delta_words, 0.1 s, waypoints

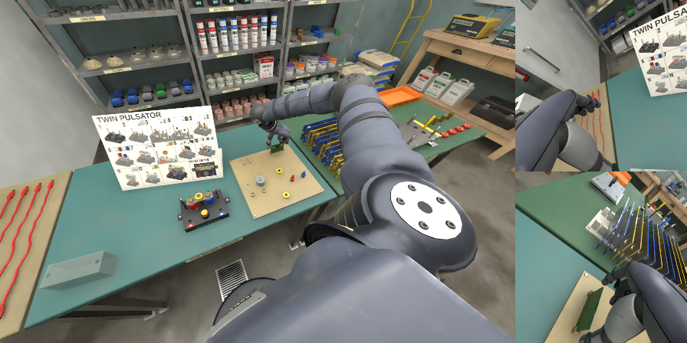R 96 552 618, 0 100 1, 92 0 39, 56, tips 15 -1 125, 15 96 126, 6 44 74, -10 40 66, -22 39 60. L -534 261 166, 0 100 0, 63 0 -78, 96, tips 15 12 123, 21 -106 124, 4 -106 125, -13 -107 122, -28 -104 102. Base. Head -39 51. Camera 609, 0 78 63, 100 0 0

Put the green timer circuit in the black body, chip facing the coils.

R down 5 tipaway 0 open 1t500499500i500500500m500500498r500500500l500500500 L down 1 near 1 B500500500 E501500
